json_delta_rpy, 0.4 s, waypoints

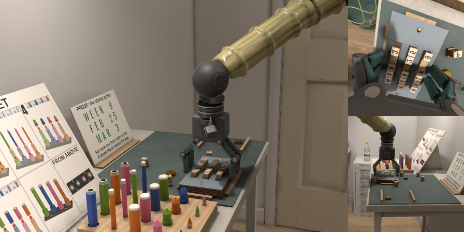R 602 126 811, 0 -1 -100, 78 63 -1, 103. Camera -220 688 1236, 84 -47 -27, -49 -87 -3

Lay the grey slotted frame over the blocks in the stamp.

{"arm": {"position": {"x": 0.0, "y": -0.1, "z": -1.9}, "rotation": {"roll": 0.0, "pitch": -0.1, "yaw": 0.0}, "grip": 1.00}}
